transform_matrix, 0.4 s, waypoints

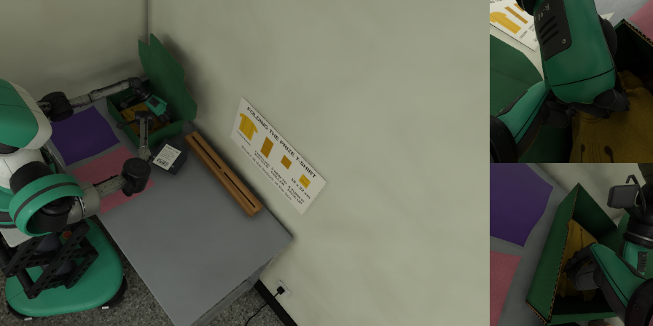R 547 119 57, 13 -16 -98, 31 94 -12, 0, tips 18 49 120, 24 58 126, 5 54 124, -13 51 122, -28 54 110. L 645 126 58, 25 -9 -96, -26 95 -16, 0, tips 14 -48 120, 19 -59 126, 3 -57 124, -13 -52 122, -27 -54 109. Base. Camera -39 -819 1534, 48 30 -82, 74 -64 19
right matrix: -0.941 0.313 0.125 0.547 0.292 0.942 -0.163 0.119 -0.169 -0.117 -0.979 0.057; gripper: 0.000; thumb: 0.018 0.049 0.120; index: 0.024 0.058 0.126; middle: 0.005 0.054 0.124; ring: -0.013 0.051 0.122; little: -0.028 0.054 0.110
left matrix: -0.934 -0.258 0.247 0.645 -0.288 0.953 -0.093 0.126 -0.211 -0.158 -0.965 0.058; gripper: 0.000; thumb: 0.014 -0.048 0.120; index: 0.019 -0.059 0.126; middle: 0.003 -0.057 0.124; ring: -0.013 -0.052 0.122; little: -0.027 -0.054 0.109
base: 0.000 0.000 0.000

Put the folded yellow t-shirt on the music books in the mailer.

right matrix: -0.943 0.312 0.118 0.547 0.289 0.940 -0.180 0.119 -0.167 -0.135 -0.977 0.062; thumb: 0.019 0.068 0.109; index: 0.020 0.040 0.117; middle: 0.005 0.048 0.121; ring: -0.013 0.052 0.122
left matrix: -0.935 -0.250 0.252 0.646 -0.285 0.952 -0.115 0.126 -0.212 -0.179 -0.961 0.063; thumb: 0.019 -0.068 0.110; index: 0.019 -0.039 0.117; middle: 0.004 -0.049 0.121
